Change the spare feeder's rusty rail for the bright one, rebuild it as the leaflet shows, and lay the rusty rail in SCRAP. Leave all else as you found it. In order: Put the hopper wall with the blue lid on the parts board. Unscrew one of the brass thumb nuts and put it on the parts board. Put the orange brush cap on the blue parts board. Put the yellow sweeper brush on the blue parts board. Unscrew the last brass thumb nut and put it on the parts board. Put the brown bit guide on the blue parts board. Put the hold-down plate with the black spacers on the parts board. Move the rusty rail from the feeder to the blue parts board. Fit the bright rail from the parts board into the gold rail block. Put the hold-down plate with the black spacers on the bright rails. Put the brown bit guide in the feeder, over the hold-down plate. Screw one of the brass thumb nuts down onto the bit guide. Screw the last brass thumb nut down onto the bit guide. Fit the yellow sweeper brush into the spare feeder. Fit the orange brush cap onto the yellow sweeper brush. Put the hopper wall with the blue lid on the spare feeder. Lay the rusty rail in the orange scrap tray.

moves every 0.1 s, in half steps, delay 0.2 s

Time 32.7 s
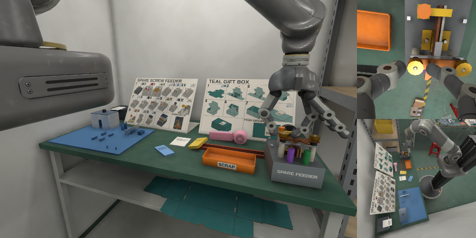C516 R576545374501600500594499466030t500472676i530623658m500525678r470625657e496420384

R500494500500516500500
R499498499500530500500e493514516
R499500499501562501500
R500500500500592500500
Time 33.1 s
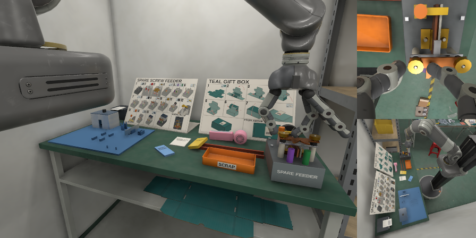C516 R576544374501600500590499457032t500472676i530623658m500526678r470625657e495420385

R500500500500606500500
R497502500500606500500
R499502499500606500500e481548537
R500500500501606499500
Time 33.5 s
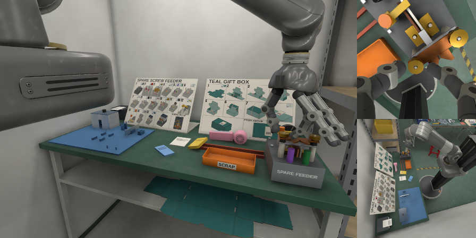C516 R576545374500600500531500405032t500472676i530623658m500526678r470625657e491429394

R499500501501606499500
R499500499500606500500
R499502499500606500500e489556526
R500502500500606500500
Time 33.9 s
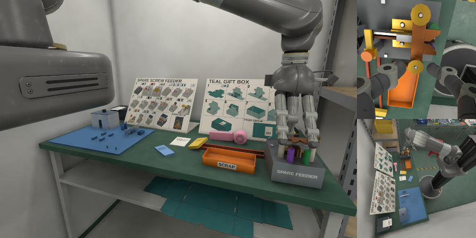C516 R576544374500600500451500413032t500472676i530623658m500526678r470625657e487440401

R500502500500606500500
R501500501500604500500
R501500501500606500500
R500502500500598500500e495552511
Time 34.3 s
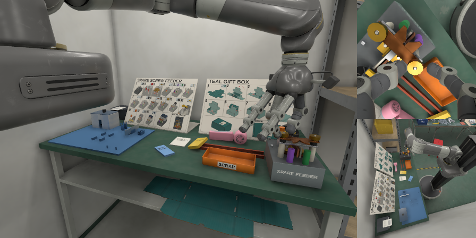C516 R576545374500600500405500468032t500472676i530623658m500526678r470625657e485449404

R499502501501560499500
hold
hold
hold
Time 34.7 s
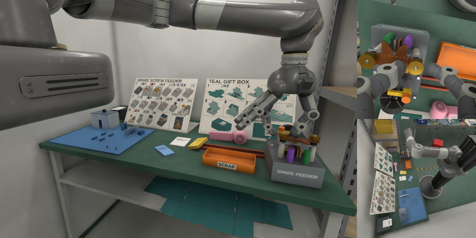C516 R576545375501600500403501525032t500472676i530623658m500526678r470625657e483459407

Rt500505500m500494500
R501500499500496503500
R501500499500494503500t500505500m500494500
R500500500500492500500t500501500m500494500
